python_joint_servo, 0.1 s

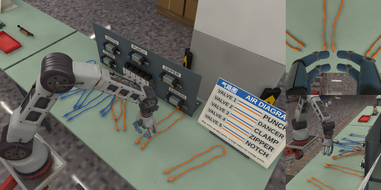R joints 35 34 97 -4 53 55, 736 -334 124, -9 0 -100, 3 -100 0, 15, tips 18 -16 131, 18 16 131, -18 15 131, -18 -15 131. Torso joints 402. Base. Camera 278 -740 1089, 50 45 -74, 65 -76 -2
arm.servo_j([0.614, 0.590, 1.699, -0.062, 0.924, 0.968])
arm.gripper.move(0.015)
arm.move_thumb(0.018, -0.016, 0.131)
arm.move_index(0.018, 0.016, 0.131)
arm.move_middle(-0.018, 0.015, 0.131)
arm.move_ring(-0.018, -0.015, 0.131)
torso.move(0.402)
base.move(0.000, 0.000, 0.000)

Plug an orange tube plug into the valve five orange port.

arm.servo_j([0.616, 0.625, 1.711, -0.065, 0.877, 0.969])
arm.move_index(0.018, 0.015, 0.130)
arm.move_middle(-0.018, 0.015, 0.130)
